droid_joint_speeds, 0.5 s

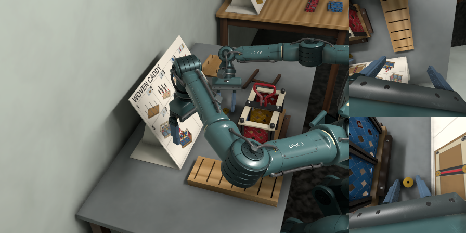R joints 81 -9 -86 21 -65 88 -99, 548 68 19, -33 45 -83, 80 60 1, 42. L joints 130 70 -113 98 105 -103 27, 418 398 214, 0 0 -100, 0 100 0, 110. Torso joints 280. Base. Camera -171 993 954, 57 -52 -63, -72 -69 -8

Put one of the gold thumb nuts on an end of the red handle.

[0.00, -0.01, 0.00, -0.02, 0.00, 0.00, -0.01, 0.98, 0.00, 0.00, 0.00, 0.00, 0.00, 0.00, 0.00, 0.00, 0.000, 0.000, 0.000, 0.000]
